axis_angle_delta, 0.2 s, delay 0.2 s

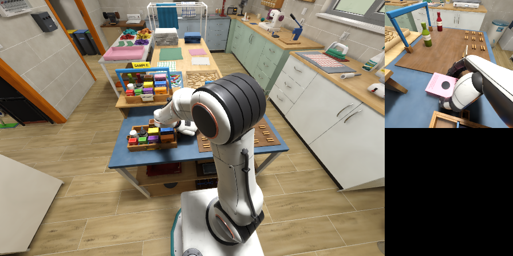R 587 117 39, 51 8 -86, -7 -99 -13, 69, tips 21 22 176, 33 112 178, 9 113 178, -14 57 90, -30 56 81. Base. Camera 18 149 686, 64 -7 -76, -11 -99 0

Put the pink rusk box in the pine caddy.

position: 0.6 -2.8 3.6; rotation: -0.02 0.78 0.62 5.0; gripper: 5.4; thumb: 0.1 2.0 -0.2; index: -0.1 -1.1 -0.1; middle: 0.0 -1.2 -0.2; ring: 0.0 0.1 -0.7; little: 0.0 0.2 -0.5
base: 0.0 0.0 0.0
